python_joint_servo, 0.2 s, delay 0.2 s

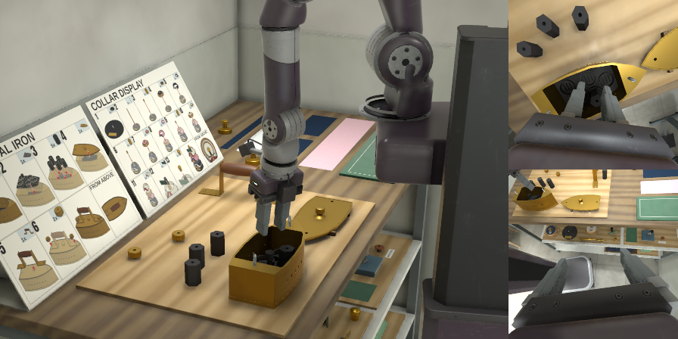R joints 9 26 23 120 70 46 15, 351 -82 263, -1 68 -73, 100 1 -1, 94. L joints 102 8 75 100 130 11 -11, 48 412 118, 13 11 -99, 66 -75 1, 32. Torso joints 844. Base. Camera -1384 240 818, 92 13 -37, 14 -99 1
right.servo_j([0.154, 0.462, 0.400, 2.097, 1.220, 0.799, 0.264])
right.gripper.move(0.094)
left.servo_j([1.774, 0.135, 1.311, 1.747, 2.275, 0.197, -0.188])
left.gripper.move(0.032)
torso.move(0.844)
base.move(0.000, 0.000, 0.000)

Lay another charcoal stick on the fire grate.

right.servo_j([0.155, 0.462, 0.399, 2.097, 1.219, 0.798, 0.265])
left.servo_j([1.678, 0.634, 0.674, 1.823, 1.802, 0.270, 0.090])
